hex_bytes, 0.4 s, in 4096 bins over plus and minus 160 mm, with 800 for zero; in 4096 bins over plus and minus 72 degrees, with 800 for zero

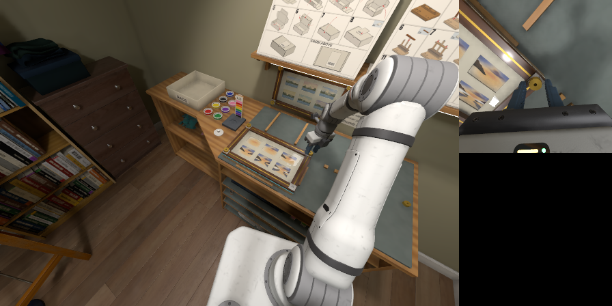R 397 631 513, 0 100 0, 96 0 27, 35. Base. Camera 1526, 0 78 62, 100 0 0

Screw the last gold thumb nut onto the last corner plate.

524A5D7067FD80161FA3D800800800
